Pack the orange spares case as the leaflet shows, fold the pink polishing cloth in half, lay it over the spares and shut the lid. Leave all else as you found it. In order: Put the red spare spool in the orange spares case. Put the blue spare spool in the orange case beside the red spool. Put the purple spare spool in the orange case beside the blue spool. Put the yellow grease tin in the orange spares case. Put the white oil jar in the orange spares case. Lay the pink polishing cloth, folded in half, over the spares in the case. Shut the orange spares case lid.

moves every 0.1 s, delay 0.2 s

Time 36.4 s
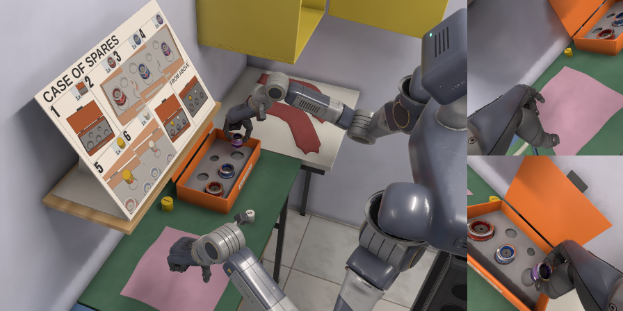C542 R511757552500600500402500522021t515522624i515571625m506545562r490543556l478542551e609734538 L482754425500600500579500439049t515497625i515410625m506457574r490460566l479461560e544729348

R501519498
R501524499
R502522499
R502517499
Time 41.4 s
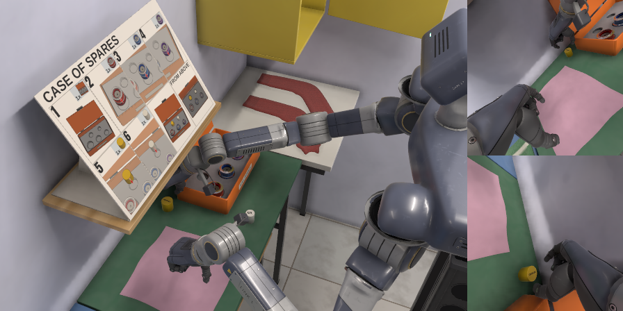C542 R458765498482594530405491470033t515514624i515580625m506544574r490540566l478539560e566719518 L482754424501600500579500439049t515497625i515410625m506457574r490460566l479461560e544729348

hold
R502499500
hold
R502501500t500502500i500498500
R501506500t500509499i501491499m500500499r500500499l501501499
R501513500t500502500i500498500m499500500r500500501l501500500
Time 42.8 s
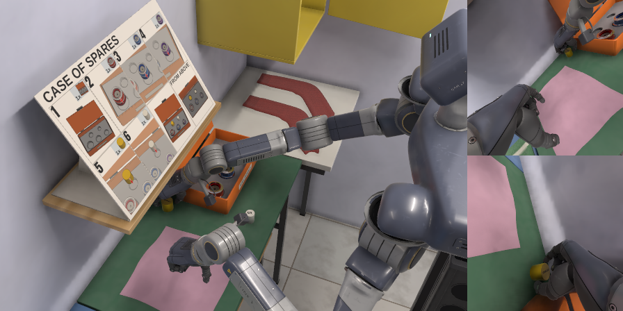C542 R458775498482594530405491470027t515518625i515576626m506543574r490540567l479539560e566722517 L482754424501600500579500439049t515497625i515410625m506457574r490460566l479461560e544729348

Rt500506500i500495500
Rt500505500i500494500
Rt500501500
Rt500507498i500492498m500500499r500500499l500500499
Rt501515496i502485496m500500497r500500497l500500497
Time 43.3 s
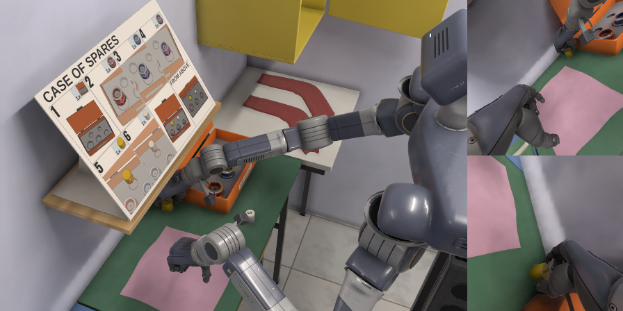C542 R458775498482594530405491470018t515524625i515570626m506543574r490540567l479539560e566722517 L482754424501600500579500439049t515497625i515410625m506457574r490460566l479461560e544729348

Rt502523493i503480493l501500497
Rm500500497r500500497
Rt502523494i503479494m500500497r500500497l501501497
Ri502479494m500500497r500500497
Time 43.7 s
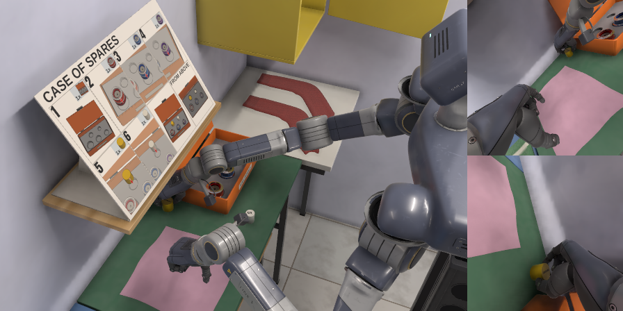C542 R458775498482594530405491470016t515525624i516569625m506543571r490540563l479539557e566722517 L482754424501600500579500439049t515497625i515410625m506457574r490460566l479461560e544729348

Rt502522494m500500497r500500497l500500498
Ri502478493m500500497r500500497l500500498
R501498501
R502492500m500500497r500501497l500501498
R503485500
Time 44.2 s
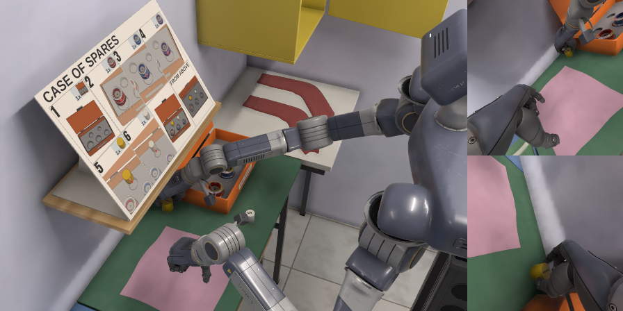C542 R458775498482594530405491470016t515526624i515569625m506544567r490540559l479540554e566722517 L482754424501600500579500439049t515497625i515410625m506457574r490460566l479461560e544729348

R510475497
R518466495m500501498r500501499l500501499
R526464497
R531468501
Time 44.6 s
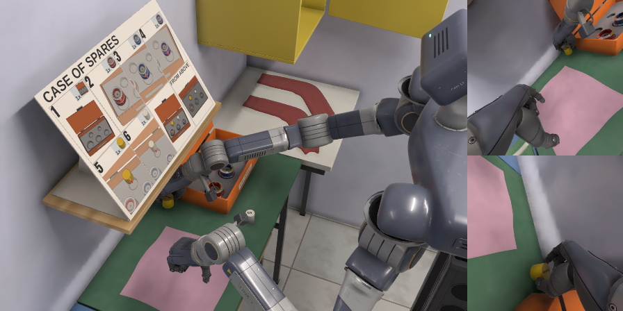C542 R460769498482594530405491470016t515526624i515569625m506544564r490541557l478541552e567722519 L482754424501600500579500439049t515497625i515410625m506457574r490460566l479461560e544729348

R530476509r499501499e517503518
R526485519e518503518
R523493532e523505519
R522499541e526507518
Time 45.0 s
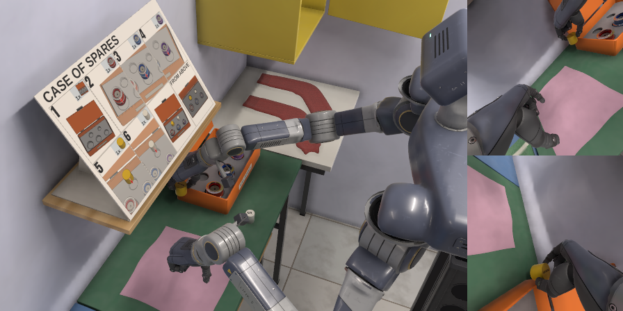C542 R473755499481593530405490470016t515526624i515569625m506545563r490542556l478542551e577724529 L482753424501600500579500439049t515497625i515410625m506457574r490460566l479461560e544729348

R519503545500501500500e526505517
R516505543
R512504534
R508502523
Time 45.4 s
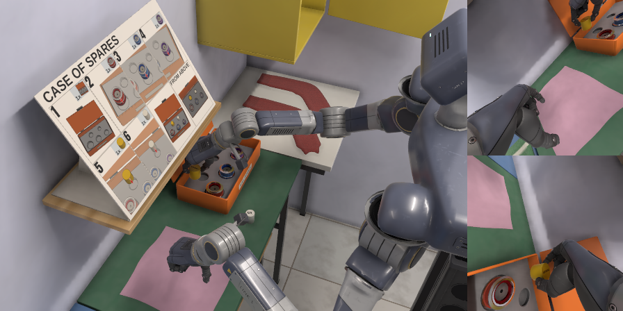C542 R481755517481593530405491470016t515526624i515569625m506545563r490542556l478542551e588727536 L482754424501600500579500439049t515497625i515410625m506457574r490460566l479461560e544729348

R505501513t501521494r500501499
R503501506
hold
R501499500
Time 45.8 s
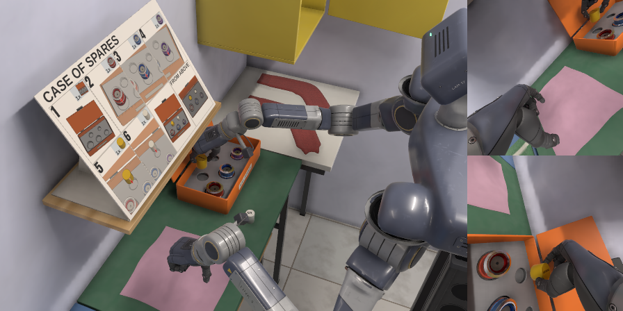C542 R484756526481593530405491470016t515526624i515569625m506545563r490543556l478542551e592727538 L482754424501600500579500439049t515497625i515410625m506457574r490460566l479461560e544729348

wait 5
R501499499
hold
hold
hold
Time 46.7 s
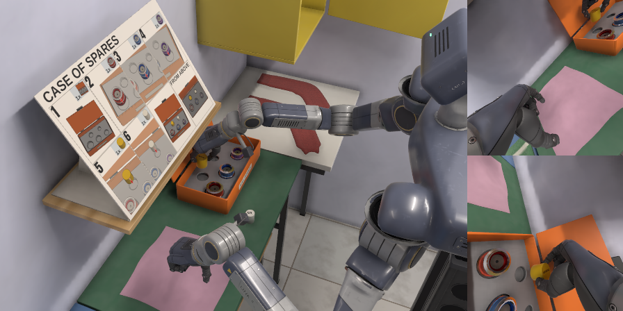C542 R484756526482594530405491470016t515526624i515569625m506545563r490543556l478542551e592727538 L482754424501600500579500439049t515497625i515410625m506457574r490460566l479461560e544729348

R501505500
R501511499
R501519499
R501524499
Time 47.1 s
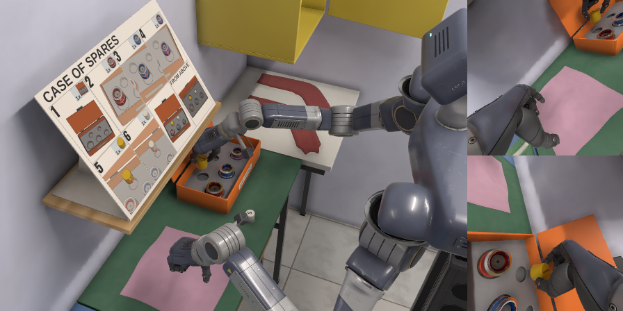C542 R484758526482594530405491470016t515526624i515569625m506545563r490543556l478542551e592728537 L482754424501600500579500439049t515497625i515410625m506457574r490460566l479461560e544729348

R501522500
R501517500
R502513500
R502511500
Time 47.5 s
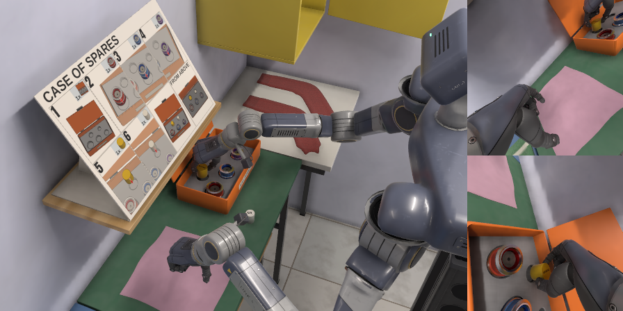C542 R484767526482594530405491471016t515526624i515569625m506545563r490543556l478542551e593731535 L482754424501600500579500439049t515497625i515410625m506457574r490460566l479461560e544729348

R501507500
R501504499
Rt500521494
R501500500
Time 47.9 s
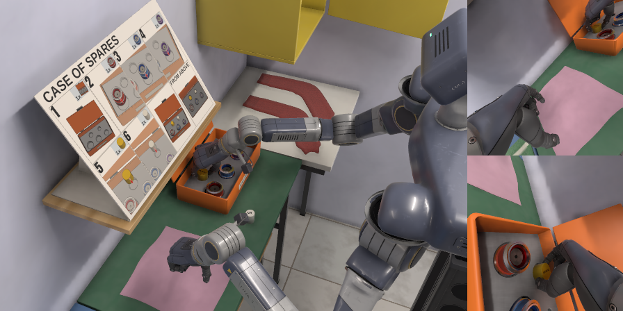C542 R484772526482593530405491470016t515526624i515569625m506545563r490543556l478542551e594733533 L482754424501600500579500439049t515497625i515410625m506457574r490460566l479461560e544729348

hold
hold
Rt501511497i502488497
Rt501500500i500500501
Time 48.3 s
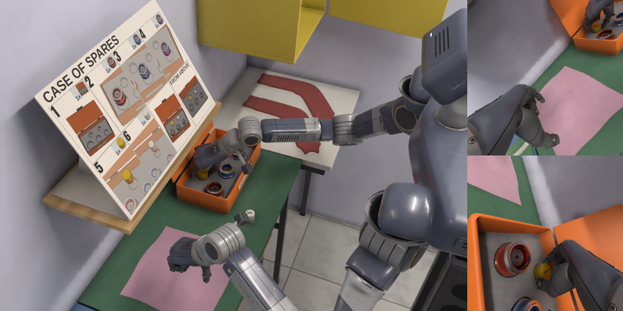C542 R484772526482593530405491470016t514526624i515569625m506545563r490543556l478542551e594733533 L482754424501600500579500439049t515497625i515410625m506457574r490460566l479461560e544729348

Rt500499500i500502500
Rt500498500i500503500
Rt500497500i500503499
Rt500494500i500505500m500499503r500499502l500499502
Rt501494500i500503500m500499506r501497503l500500503
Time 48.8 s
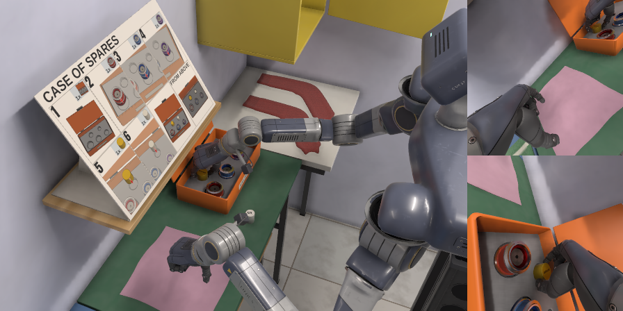C542 R484772526482594530405491470021t514523624i515573625m506545563r490543556l478542551e594733533 L482754424501600500579500439049t515497625i515410625m506457574r490460566l479461560e544729348

Rm500500507r500498506l500499504
Rt502496500m500500506r500499504
Rm500500505l501497504
R501496500t502498500m500500504r500500502l501498503
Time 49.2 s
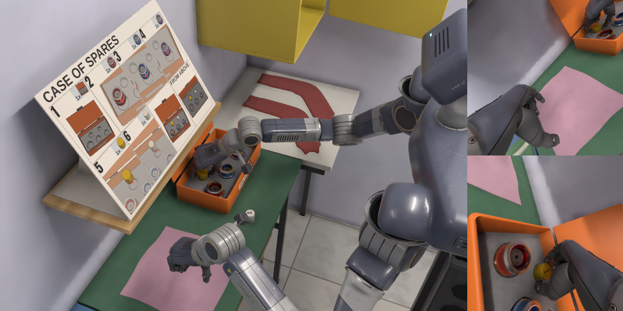C542 R484772526482593530405491470027t514518624i515576626m506544570r490540561l478541555e594733533 L482754424500600500579500439049t515497625i515410625m506457574r490460566l479461560e544729348

R501489500r500500502l501499503e497494506
R503482498t500500501r500500502
R507480495499500500500t499501500r500500502
R514480487498501500500r500500502l500500501
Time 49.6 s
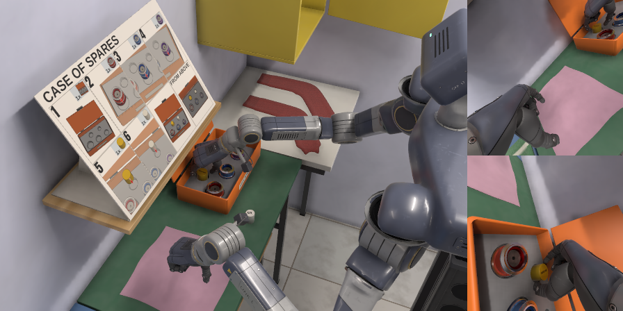C542 R484768525482594530405491470029t516516624i515576626m506544574r490540563l479539559e594731535 L482754424501600500579500439049t515497625i515410625m506457574r490460566l479461560e544729348

R524480476497503501500r500500502
R533483468496504501500
R537487464495504501500
R538494462494504501500e521519483
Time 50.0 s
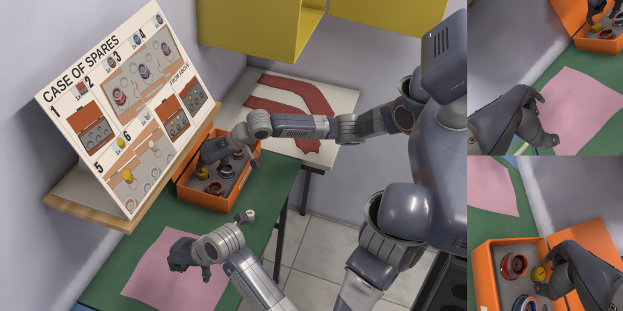C542 R492760518481594527404489473028t515517624i515576626m506544574r490540565l478539560e597733534 L482754424501600500579500439049t515497625i515410625m506457574r490460566l479461560e544729348

R538501460494504501500e523521479
R538506461495504501500e526523472
R537511462495504500500e530523464
R531513467495504500500e529520462
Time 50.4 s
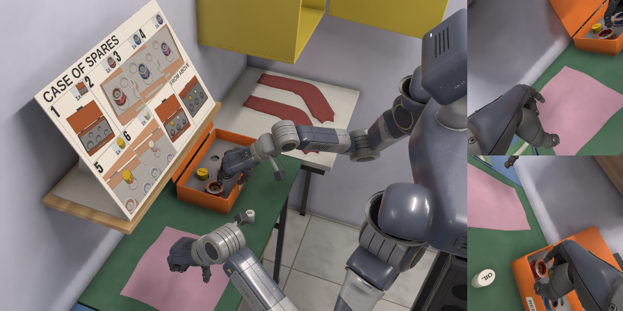C542 R508759501481596521403485480028t515517624i515576626m506544574r490540566l478539560e607743527 L482754424501600500579500439049t515497625i515410625m506457574r490460566l479461560e544729348

R523512474496503501500e525515466
R514508484e517509475
R507504492499501500500
R504502497
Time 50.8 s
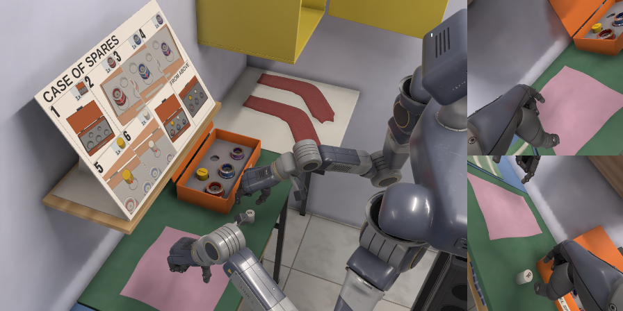C542 R520764488480597515403482487028t515517624i515576626m506544574r490540566l478539560e620752510 L482754424501600500579500439049t515497625i515410625m506457574r490460566l479461560e544729348

hold
hold
hold
hold
hold
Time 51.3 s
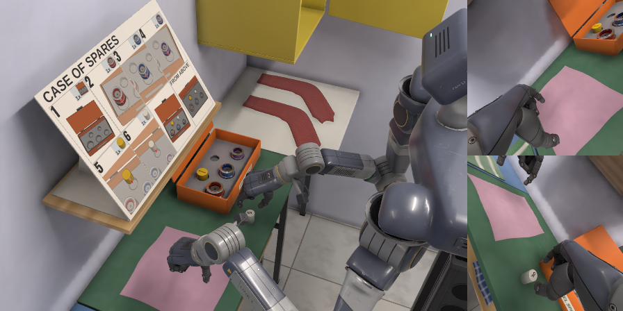C542 R521764486481597515402482487028t515517624i515576626m506544574r490540566l478539560e622753506 L482754424501600500579500439049t515497625i515410625m506457574r490460566l479461560e544729348

R502500501
hold
hold
hold
R501505500t500501500i500498500
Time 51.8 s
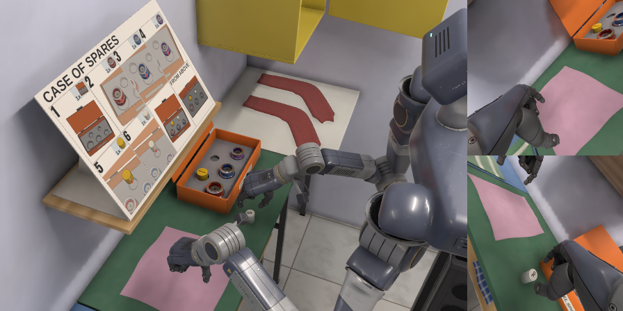C542 R521764486481597515402483487028t515517624i515576626m506544574r490540566l478539560e623753506 L482754424501600500579500439049t515497625i515410625m506457574r490460566l479461560e544729348

R501511500t501507499i501493499m500500499r500500499l501500499
R501517500t500503500i500496500m500500501r500500501l501500500
R501520500t500505500i500495500m500500501r499500500
R501518500500499500500t500511498i501488497m500500498r500500498l500501498
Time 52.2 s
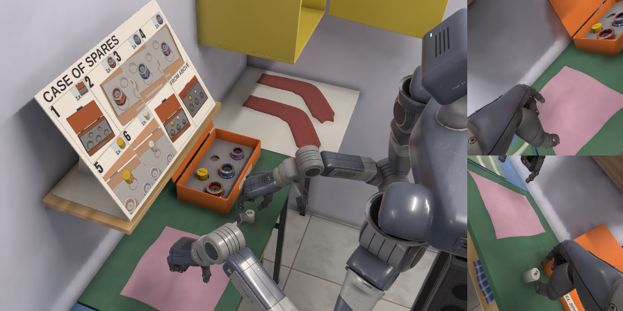C542 R521769486481597515402483487021t516521624i515571625m506544573r490540565l479539559e625753503 L482754424501600500579500439049t515497625i515410625m506457574r490460566l479461560e544729348

R501513500t500500501i500501500m499500500r500500501l500501500
R502507500t500497501m500500501r500500501l500500501
Ri499507501
hold
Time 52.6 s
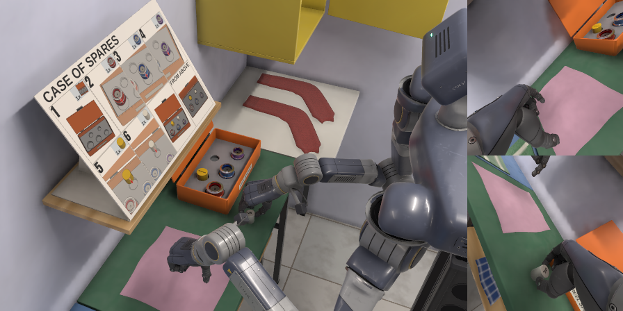C542 R521775486481597515402483486016t515525624i516568625m506544573r490540565l479540559e627753504 L482754424501600500579500439049t515497625i515410625m506457574r490460566l479461560e544729348

R501499500t500505500i500496500
Rt500507500i500496500
Ri500496500
Rt500506500i500496500
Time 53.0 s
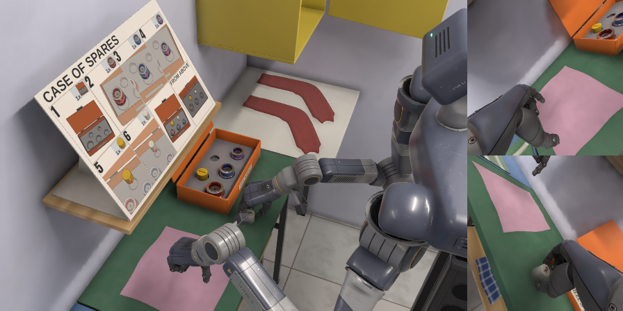C542 R521775486481597515402483486018t515524625i515570625m506544575r490540566l479539560e627753505 L482754424501600500579500439049t515497625i515410625m506457574r490460566l479461560e544729348

Rt500505500i500496500
Rt500503499i500497499
Rt501511496i502489497m500500497r500500498l500500498
Rt502518493i503482494r500500497l501500497
Rt502521493i503480494m500500497
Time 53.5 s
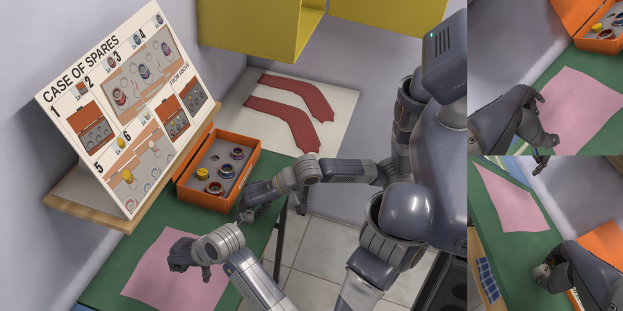C542 R521775486481597515402483486012t515529625i515568625m506544575r490540566l479539560e627753505 L482754424501600500579500439049t515497625i515410625m506457574r490460566l479461560e544729348

Rm500500497r500500497l501501497
Rm500500497r500500497
Rm500500497l500500498
Rm500500497r500500497l500500498
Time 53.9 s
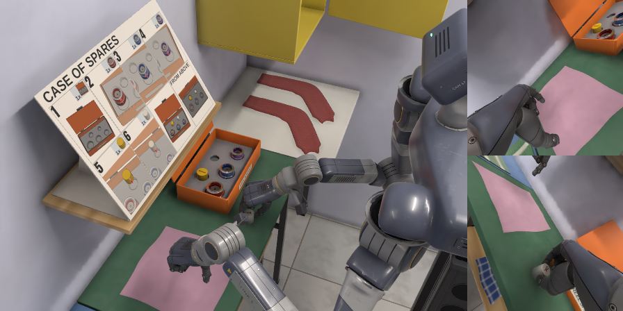C542 R521775486481597515402483486010t515530624i516567625m507544570r490540563l479540556e627753505 L482754424501600500579500439049t515497625i515410625m506457574r490460566l479461560e544729348

R501498501
R501492501m500500497r500501497l500501498
R501485502
R499475512m500500497r500501498l500501498e488500506
R496466523e479494528
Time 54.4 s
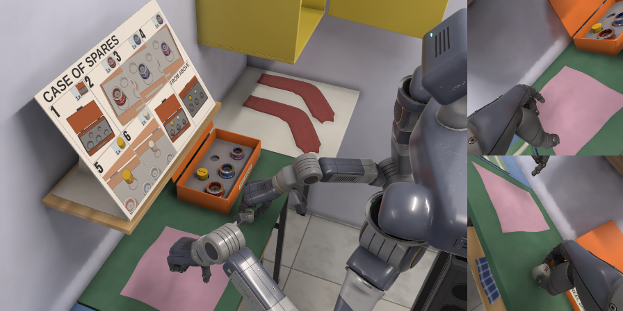C542 R521774486481597515402483486010t515530624i516566625m507544566r490540559l478540554e627753504 L482754424501600500579500439049t515497625i515410625m506457574r490460566l479461560e544729348

R491464532e475487542
R487468540m500501499r500501499l500501499e477482544
R484476545e482481539
R482484547e486481533
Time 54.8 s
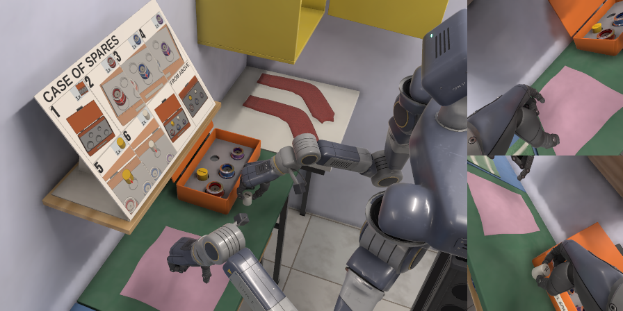C542 R518761495481597515402483486010t515530624i516566625m507544564r490541557l478541552e620751513 L482754424501600500579500439049t515497625i515410625m506457574r490460566l479461560e544729348

R480491548r500501499e488482528
R479497548e489482525
R477501548
R477502548500501501500
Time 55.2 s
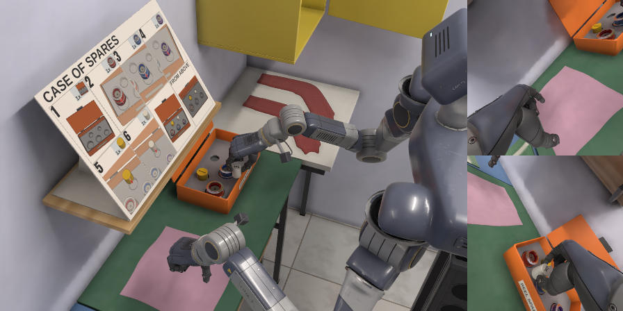C542 R509753518481597515402483486010t515530624i516566625m507545563r490542556l478542551e612740531 L482754424500600500579500439049t515497625i515410625m506457574r490460566l479461560e544729348

R478504546
R479505543
R483504534
R488502525
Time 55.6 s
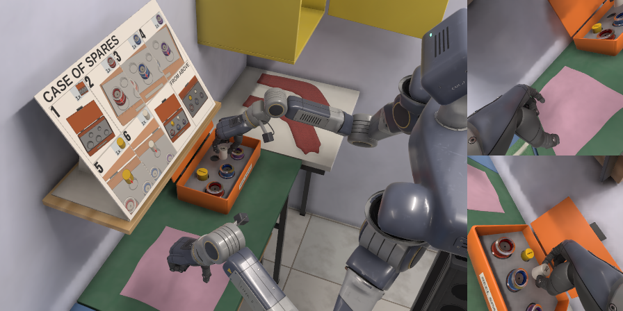C542 R498755539481597514402483487010t515530624i516566625m507545563r490542556l478542551e606733538 L482754425500600500579500439049t515497625i515410625m506457574r490460566l479461560e544729348

R494501514
R498500506
hold
hold
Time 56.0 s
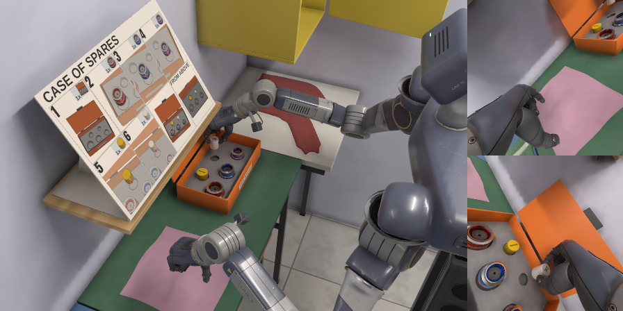C542 R494756548481597514402483487010t515530624i516566625m507545563r490542556l478542551e603731540 L482754425500600500579500439049t515497625i515410625m506457574r490460566l479461560e544729348

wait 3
R501499499
hold
R501499499
hold
hold
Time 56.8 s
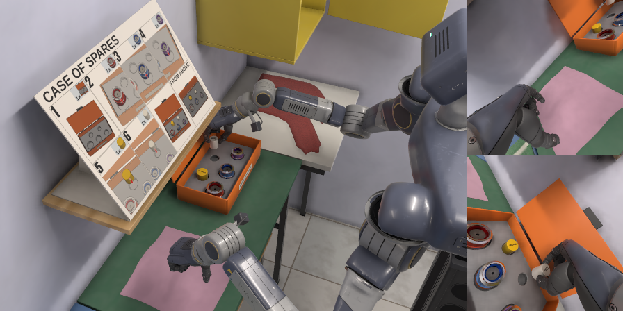C542 R493756548481597515402482487010t515530624i516566625m507545563r490542556l478542551e603731540 L482754425501600500579500439049t515497625i515410625m506457574r490460566l479461560e544729348

R502505499
R502511499t503520494r499501500
R502519500
R502524500e503505496
R501523500
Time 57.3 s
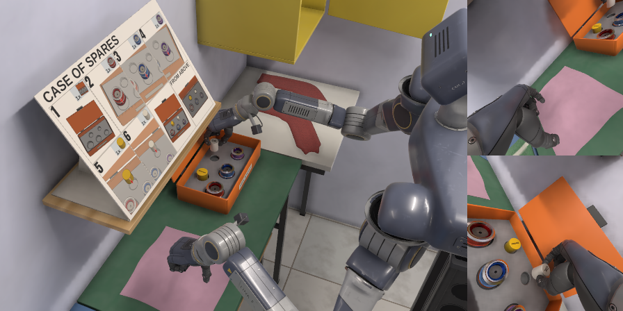C542 R494759548480597515402482487010t516530624i516567625m507545563r490543556l478542551e604732539 L482754424500600500579500439049t515497625i515410625m506457574r490460566l479461560e544729348

R501517500
R501513499
R501511500
R501507500
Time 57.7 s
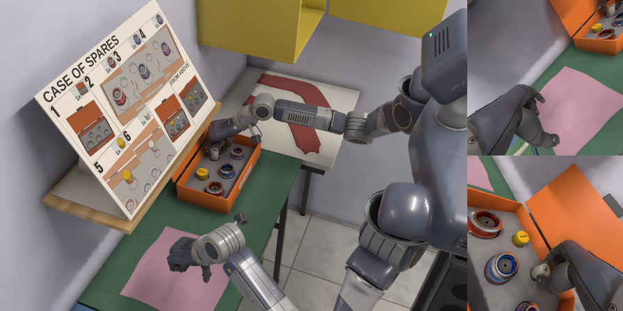C542 R494769548481597515402482487010t516530624i516567625m507545563r489543556l478542551e605734537 L482754425500600500579500439049t515497625i515410625m506457574r490460566l479461560e544729348

R501503499
R501501499
hold
hold
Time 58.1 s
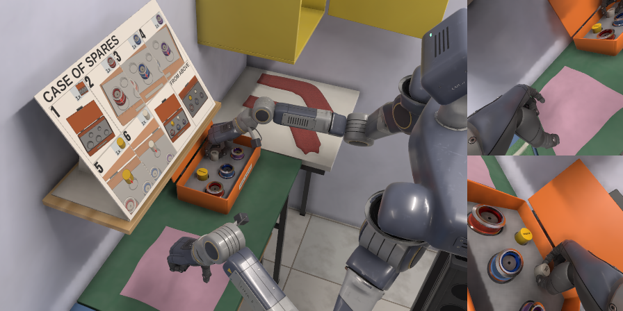C542 R494771548480597515402482487010t516531624i516567625m507545563r489543556l478542551e605735536 L482754424500600500579500439049t515497625i515410625m506457574r490460566l479461560e544729348

Rt501510497i501490497 L497504498501499500500
Rt501500500i500499500 L492510496502497499500
Rt500498500i500501500 L484518493505493497500
Rt500497500i500502500 L477525490507491495500
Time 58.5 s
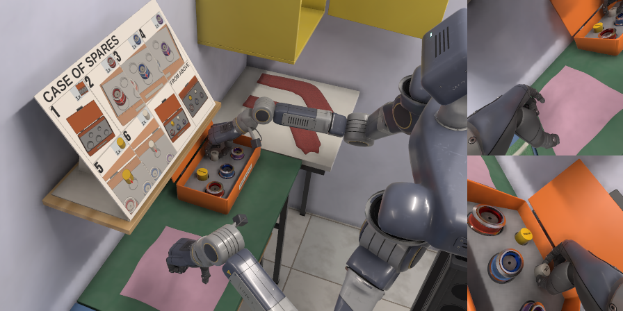C542 R494771548480597515402482487011t516530624i516567625m507545563r489543556l478542551e605735536 L481755424501600501580500440049t515497625i515410625m506457574r490460566l479461560e545730348

Rt500496500i500503500 L473529489508490495500
R501499500t500496500i500503500 L474528490508490495500
R501493500t500495500 L480522491506492496500
R501486500500500500500t500492501i500502500m500500501r500499501l500500501 L487515494504494498500
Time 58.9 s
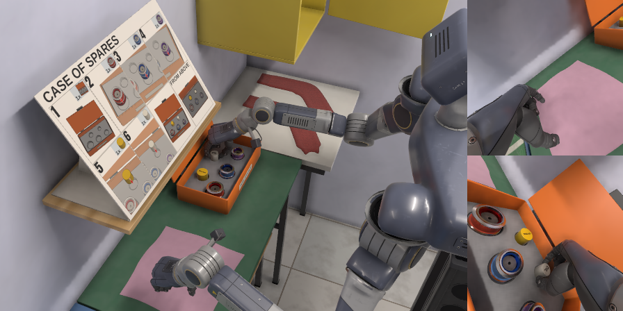C542 R494771548481597515402482487014t516528624i516571625m507545563r489543556l478542551e605735536 L471766420508599512587499451049t515497625i515410625m506457574r490460566l479461560e547733351

R501482496500501500500t500485500i500510500m500499505r500498503l501498503 L493508497502496499500
R500481489499502499500t500479500i500518500m500498507r500499503l501497504 L497502498
R498480475496504499500m500499507r500499506l500499504
R496480462495506499500t499491500m500500506l500500502
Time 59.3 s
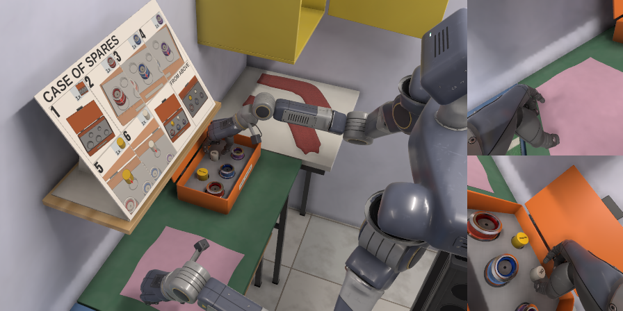C542 R494766547481597515402483488030t516516625i515578626m507544566r490542558l478541553e605734537 L465772418510598518591498458049t515497625i515410625m506457574r490460566l479461560e547735353

R495484453494508498500r500500504l501500502e485500493
R494487449493509497500m500500503r500500502l501500502e481499492
R495491448493509497500r500500502e479501488 L501500500
R495495447493509498500l500500502e479502485
